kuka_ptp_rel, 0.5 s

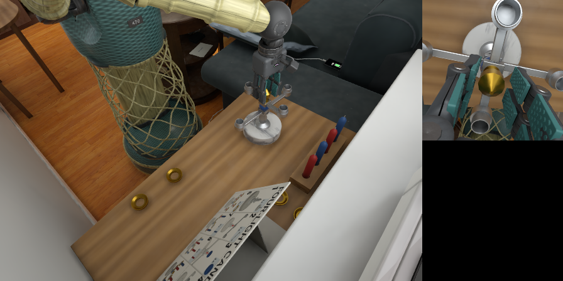R joints 117 6 56 89 120 64 71, 740 150 196, 1 0 -100, -6 -100 0, 40. Torso joints 580. Base. Camera 1131 -318 752, -51 32 -80, 62 78 -9

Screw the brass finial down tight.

PTP_REL {A1 -4.86, A2 2.62, A3 6.64, A4 -0.24, A5 -6.43, A6 5.54, A7 -54.56}
